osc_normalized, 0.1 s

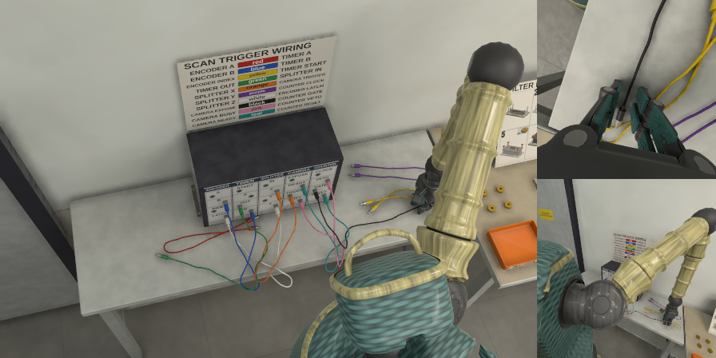R 320 -655 19, -2 -1 -100, 97 -23 -1, 25. Base. Camera 11 340 1729, 36 -34 -87, -65 -76 3

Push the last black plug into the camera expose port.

[-0.004, 0.004, 0.000, -0.001, -0.010, 0.000, 0.99, 0.000, 0.000, 0.000]
